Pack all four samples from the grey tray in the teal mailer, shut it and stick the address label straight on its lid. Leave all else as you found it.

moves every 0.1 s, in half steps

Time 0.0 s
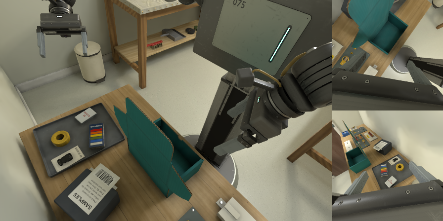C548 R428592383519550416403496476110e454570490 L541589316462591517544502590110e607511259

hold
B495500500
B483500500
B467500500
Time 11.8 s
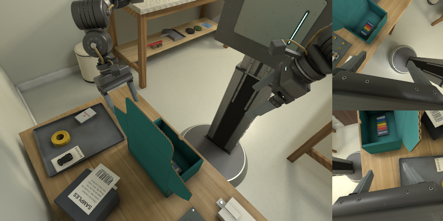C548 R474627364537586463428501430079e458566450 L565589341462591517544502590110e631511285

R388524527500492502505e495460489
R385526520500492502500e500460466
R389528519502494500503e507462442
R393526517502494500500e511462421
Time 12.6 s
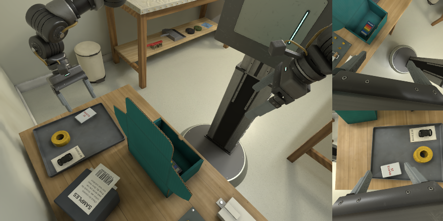C548 R434636372540585466435500424087e462554428 L565589341462591517544502590110e631511285

R492502501e503500488
Re500500500
hold
hold
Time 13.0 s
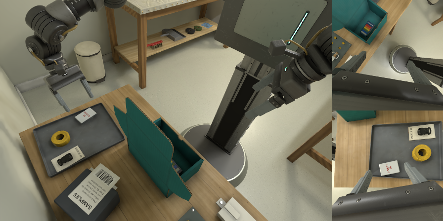C548 R433636372540586467435501424087e462555427 L565589341462591517544502590110e631511285

hold
R507520495
R511538491498500502497
R513554490
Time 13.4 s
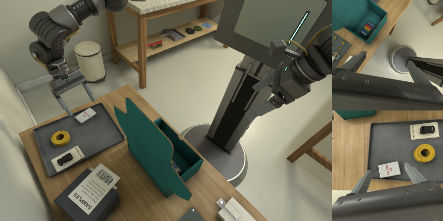C548 R435641371539586467435500424087e462557427 L565589341462591517544502590110e631511285

R509556491
R507552495
R502542498500500500500
R500522500
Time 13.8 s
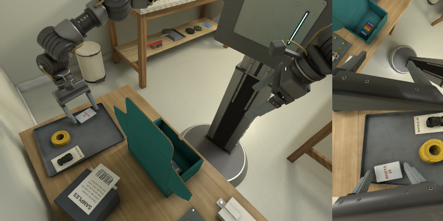C548 R436651370539586467435500424084e464564425 L565589341462591517544502590110e631511285

hold
hold
R500500500500500500482
R500500500
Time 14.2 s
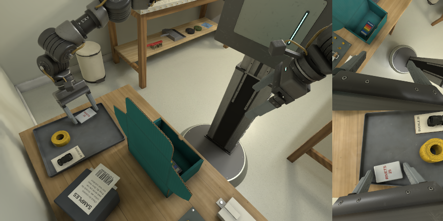C548 R436651370539586467435500424074e464565424 L565589341462591517544502590110e631511285

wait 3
R500500500500500500495
hold
hold
R500478500
R504456500
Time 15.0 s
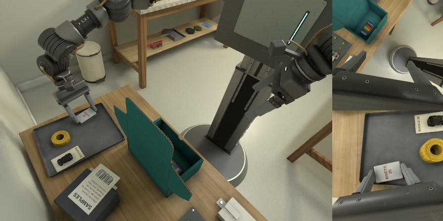C548 R436651370539586467435500424069e464564424 L565589341462591517544502590110e631511285

R518428498500502500500
R541420497
R571430492500504500500
R598450490500506498500
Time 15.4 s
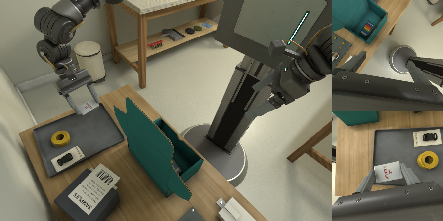C548 R443637369538586466434500425069e459553437 L565589341462591517544502590110e631511285

R610462487500508498500
R613466485500508498500e489494555
R615470480500508500500e496492536
R614472473500508500500
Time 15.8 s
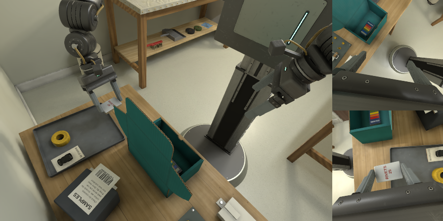C548 R465629366536586464430500429069e457552449 L565589341462591517544502590110e631511285

R611478461498506498500
R605482448498506498500
R597490433500506498500
R588496420
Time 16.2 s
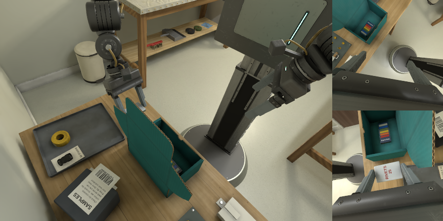C548 R487626356534586462426500432069e458553443 L565589341462591517544502590110e631511285

R581500411500504500500
R577502411500504500500
R573502412500504500500
R566500421498504500500
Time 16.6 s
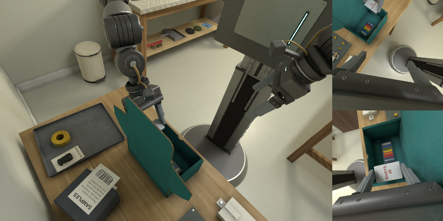C548 R502626338534586462425500434069e463554423 L565589341462591517544502590110e631511285

R552500438498504500500
R533500458
R517500480
hold
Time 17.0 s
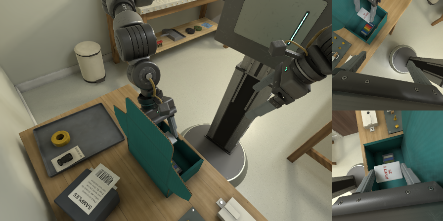C548 R510626328533586461424500436069e468555413 L565589341462591517544502590110e631511285

hold
hold
hold
R505518493
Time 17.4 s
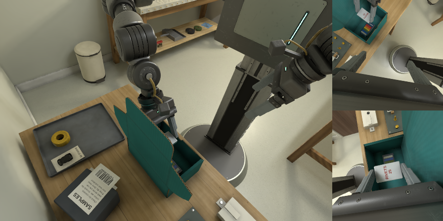C548 R510626328533586460424500436069e468556414 L565589341462591517544502590110e631511285

R510540485
R517566480
R519578476
R517572480
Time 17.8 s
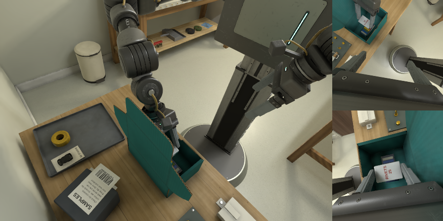C548 R513638325533586461424500435069e472563409 L565589341462591517544502590110e631511285

R510556487
R503540494
R502534500500500500515
R500520500
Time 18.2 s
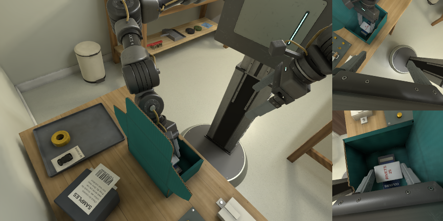C548 R514647323533586461424500435072e474569407 L565589341462591517544502590110e631511285

hold
R500500500
hold
hold
hold
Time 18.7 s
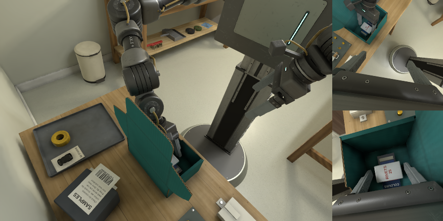C548 R515649323533586461424500435084e474570407 L565589341462591517544502590110e631511285

R498480502
R495458507
R485432520e475448523
R476418535500502500500e468442534
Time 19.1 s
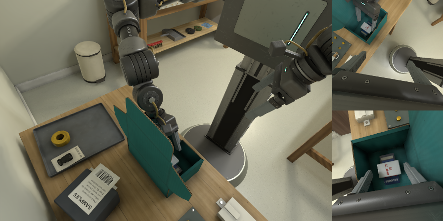C548 R513639325533586461424500436084e472565409 L565589341462591517544502590110e631511285

R460418552500504500500
R448430566500508500497
R438458579500512500500
R431478584500514500500
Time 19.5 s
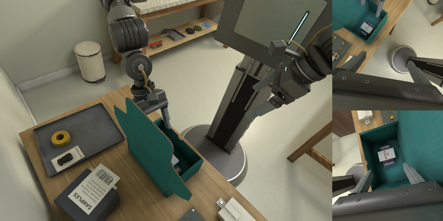C548 R502627339530586458419499441081e463556424 L565589341462591517544502590110e631511285

R427492588500516498500
R425494588498518498500
R418498579498520500500
R410502566500520500497
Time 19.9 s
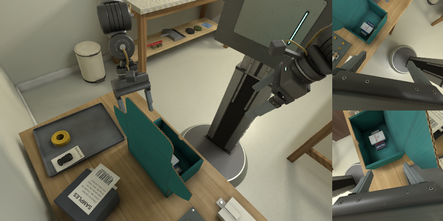C548 R486626356525585453412499452081e457556446 L565589341462591517544502590110e631511285

R398506542500522500500
R389512519500524500500e497498538
R386516492498524500500e499500508
R388518477498524500500
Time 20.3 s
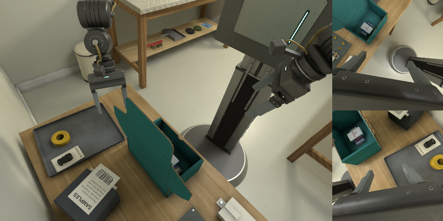C548 R466628360518585450406500465078e457555455 L565589341462591517544502590110e631511285

R389520469498524500500
R389520465498524500497
R389520465498524500500
R389520465500524502500
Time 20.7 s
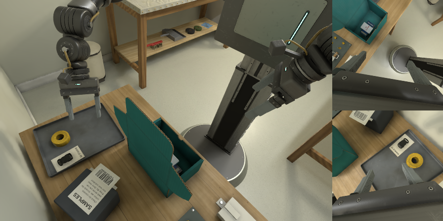C548 R441633352510584446401501483075e457558447 L565589341462591517544502590110e631511285

R395520467500522502500
R405518470498520502500
R426514477498516500500
R450508482500512502500
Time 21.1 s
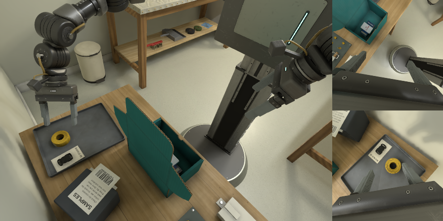C548 R424636348504583445400501494075e460560433 L565589341462591517544502590110e631511285

R475504489500506502500
hold
hold
hold
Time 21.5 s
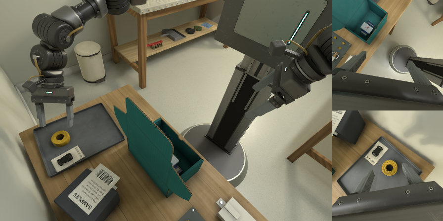C548 R421636346502583445400500497075e462561430 L565589341462591517544502590110e631511285

R499518492
R498538484
R500556480
R498558484
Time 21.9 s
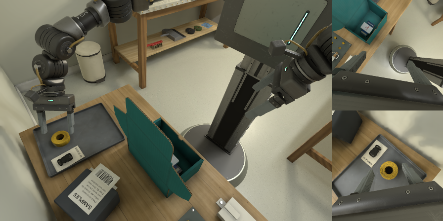C548 R421644344502583445400500497075e464565424 L565589341462591517544502590110e631511285

R499552492
R500538498
R500522500
R500508500
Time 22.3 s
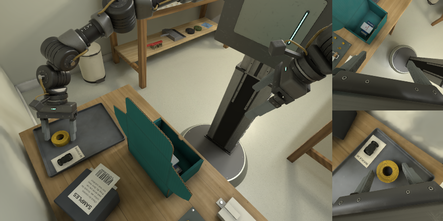C548 R421651343502583445400500497075e468571418 L565589341462591517544502590110e631511285

hold
R500500500500500500477
hold
hold
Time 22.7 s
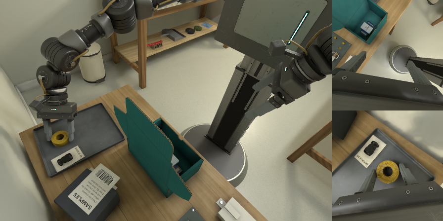C548 R421651343502583445400500497055e468571418 L565589341462591517544502590110e631511285

hold
R500500502500500500497
hold
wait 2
R500480500
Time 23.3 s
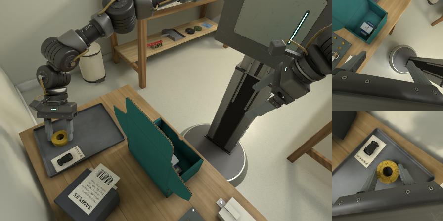C548 R421651343502583445400500497054e468571418 L565589341462591517544502590110e631511285

R502458500
R515432506500498500500
R534422518500492500500
R562434534500484500500
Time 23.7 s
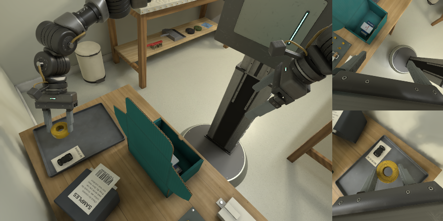C548 R425638345503583445400499494054e463563428 L565589341462591517544502590110e631511285

R587456547500478500500
R602472555500476498500
R604476555500474498500
R606476555500474498500
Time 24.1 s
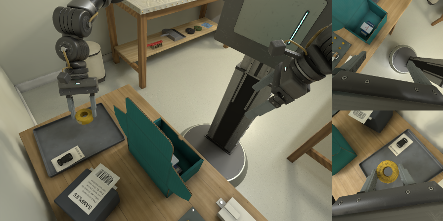C548 R445632355512584446403499477054e457559448 L565589341462591517544502590110e631511285

R606478553500474498500
R607478551500474498500
R607478547500474498500
R609480529500474498500e498486520
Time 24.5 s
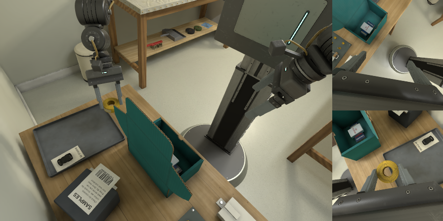C548 R464628364520583449407499463054e457557460 L565589341462591517544502590110e631511285

R612484505500474498500
R606490470500476498500
R598494441500480498500
R584500421502484498500
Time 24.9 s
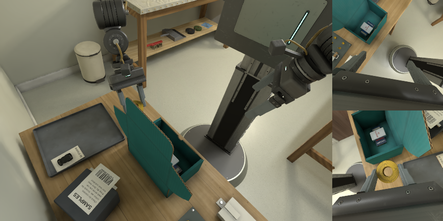C548 R487625358529583453415500447054e457556453 L565589341462591517544502590110e631511285

R577502413502486500500
R571502410500488500500
R571500410498488500500
R567502415498488500500
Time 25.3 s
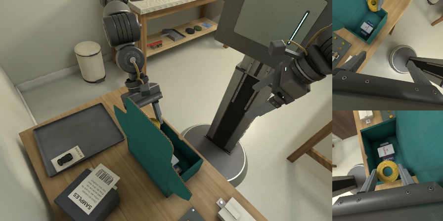C548 R500626342533584456419500441054e461557432 L565589341462591517544502590110e631511285

R562502421500490500500e535498410
R548500439500492500500e529492427
R533498460
R516500482
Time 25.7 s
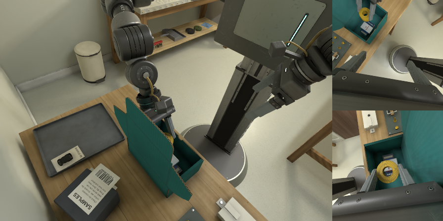C548 R510626329535584458423500436054e467557417 L565590341462591517544502590110e631512285

hold
hold
hold
hold
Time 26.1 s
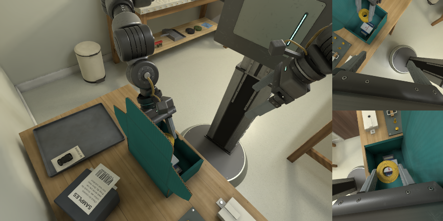C548 R510626328535583458423500436054e467557416 L565589341462591517544502590110e631511285

R505516493
R510534487500498500500
R517556480
R519564474
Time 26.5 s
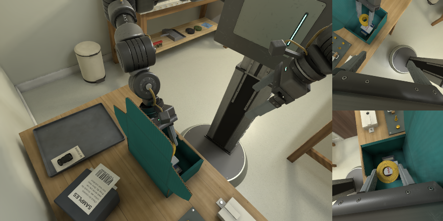C548 R513634325536583458424500435054e469561413 L565589341462591517544502590110e631511285

R515562478
R510548487
R504538497
R502530500500500500516
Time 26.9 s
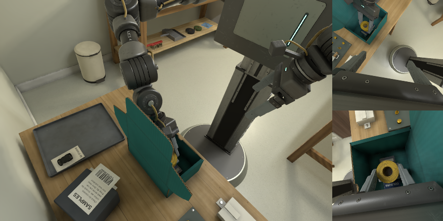C548 R515644323536583458424500435054e472568409 L565589341462591517544502590110e631511285

R500518502
hold
hold
hold
hold
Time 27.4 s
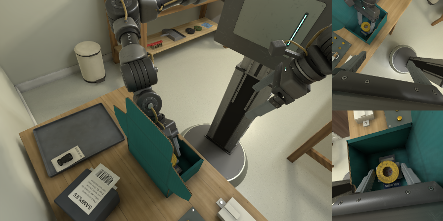C548 R515645323536584458424501435070e473569409 L565589341462591517544502590110e631511285

hold
hold
R498480502
R493458507
R481434522
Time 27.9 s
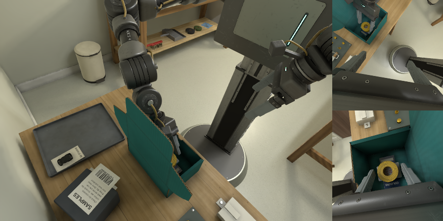C548 R514642323536584458424500435070e472567410 L565589341462591517544502590110e631511285

R471424541500502500497
R456430561
R446448578500504500500
R439470589500506500500
